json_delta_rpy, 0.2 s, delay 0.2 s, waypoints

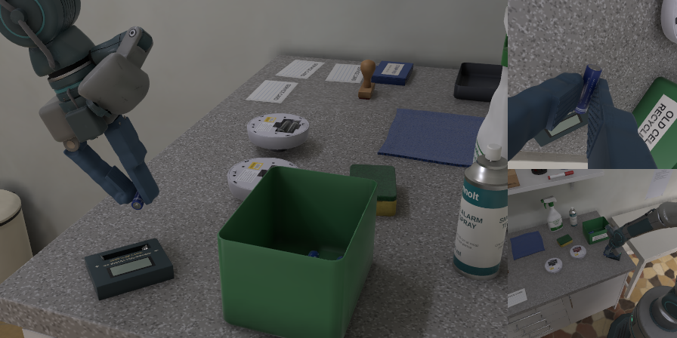R 434 -222 75, 33 -18 -93, 79 -49 37, 11. Camera 306 -896 443, 34 82 -45, 92 -39 -3

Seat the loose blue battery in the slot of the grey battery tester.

{"arm": {"position": {"x": -23.2, "y": -25.7, "z": -2.1}, "rotation": {"roll": 8.6, "pitch": 3.3, "yaw": -27.9}, "grip": 0.10}}
